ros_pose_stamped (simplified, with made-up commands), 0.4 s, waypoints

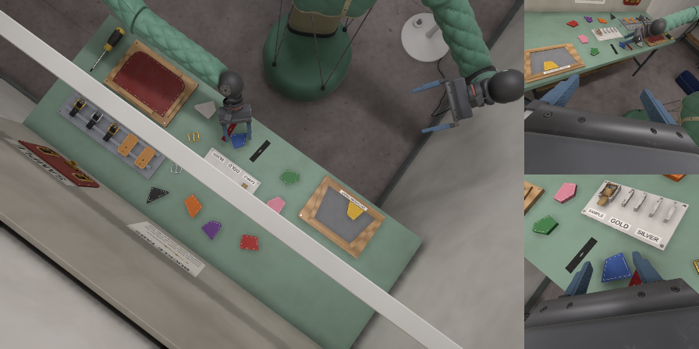R 690 -283 49, 68 16 -71, 23 -97 0, 72. L 589 262 295, 26 -80 -54, -93 -35 7, 110. Base. Camera 908 -179 1259, -8 0 -100, -12 99 1
right_pose: {position: {x: 0.6903, y: -0.2834, z: 0.0494}, orientation: {x: -0.919, y: -0.104, z: -0.378, w: 0.045}}
right_gripper: {position: 0.0716}
left_pose: {position: {x: 0.5889, y: 0.2623, z: 0.2947}, orientation: {x: 0.732, y: -0.483, z: 0.376, w: 0.299}}
left_gripper: {position: 0.1100}
base: {forward: 0.0000, left: 0.0000, turn_left: 0.000}

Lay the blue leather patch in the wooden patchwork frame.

right_pose: {position: {x: 0.6862, y: -0.2850, z: 0.0457}, orientation: {x: -0.921, y: -0.084, z: -0.379, w: 0.034}}
left_pose: {position: {x: 0.5887, y: 0.2623, z: 0.2948}, orientation: {x: 0.732, y: -0.483, z: 0.376, w: 0.298}}
